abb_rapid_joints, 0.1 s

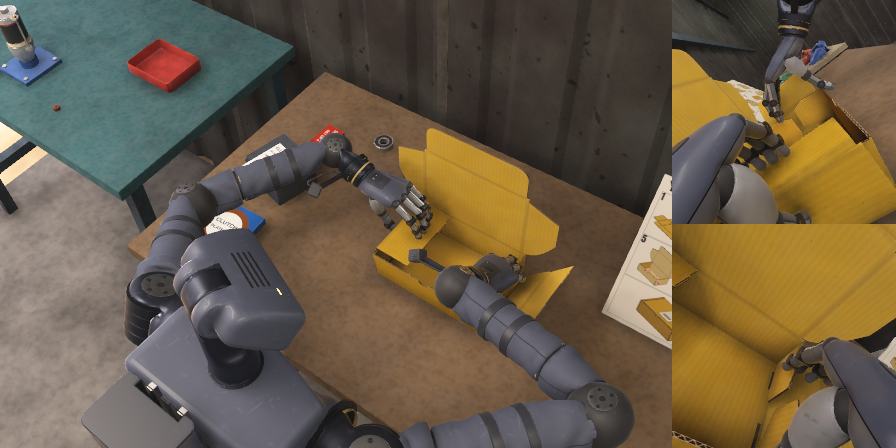R joints 91 42 -96 120 42 -78 89, 542 -116 74, 14 3 -99, 99 -5 14, 96, tips 14 -26 115, 21 99 126, 4 105 124, -12 100 121, -28 100 105. L joints 65 41 -66 75 135 -63 -76, 572 97 72, 0 -53 -85, 0 85 -53, 58, tips 15 -11 124, 21 -83 126, 4 -84 125, -13 -83 122, -28 -85 109. Torso joints 559. Base. Camera -245 -552 1370, 44 46 -77, 64 -77 -9
T_ROB_R: MoveAbsJ [90.9,41.8,-96.4,119.9,42.4,-78.2,88.7], vmax, fine, tool0;
T_ROB_R: g_MoveTo 96.0;
T_ROB_R: Set_thumb [14.0,-25.9,115.2];
T_ROB_R: Set_index [20.7,98.6,126.2];
T_ROB_R: Set_middle [4.1,104.8,124.3];
T_ROB_R: Set_ring [-12.3,99.6,121.3];
T_ROB_R: Set_little [-28.1,99.5,104.8];
T_ROB_L: MoveAbsJ [65.0,40.8,-65.5,75.2,135.1,-63.2,-75.7], vmax, fine, tool0;
T_ROB_L: g_MoveTo 57.7;
T_ROB_L: Set_thumb [15.1,-10.7,124.3];
T_ROB_L: Set_index [21.0,-83.3,125.6];
T_ROB_L: Set_middle [3.8,-83.5,124.6];
T_ROB_L: Set_ring [-12.5,-83.2,121.7];
T_ROB_L: Set_little [-27.8,-85.1,109.0];
Set_torso [559.3];
Set_base [0.0,0.0,0.0];

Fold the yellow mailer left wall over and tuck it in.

T_ROB_R: MoveAbsJ [90.6,41.8,-96.6,119.3,42.9,-77.6,88.3], vmax, fine, tool0;
T_ROB_R: g_MoveTo 89.8;
T_ROB_R: Set_thumb [15.0,-12.6,121.7];
T_ROB_R: Set_index [20.7,89.9,125.7];
T_ROB_R: Set_middle [4.1,94.1,125.3];
T_ROB_R: Set_ring [-12.3,89.6,121.3];
T_ROB_R: Set_little [-27.1,91.2,108.4];
T_ROB_L: MoveAbsJ [65.1,40.6,-65.6,74.9,135.1,-63.3,-75.7], vmax, fine, tool0;
T_ROB_L: g_MoveTo 56.1;
T_ROB_L: Set_thumb [15.9,-12.4,124.3];
T_ROB_L: Set_index [21.0,-82.2,125.6];
T_ROB_L: Set_middle [3.8,-83.0,124.4];
T_ROB_L: Set_ring [-12.5,-83.4,121.7];
T_ROB_L: Set_little [-27.8,-85.2,109.0];
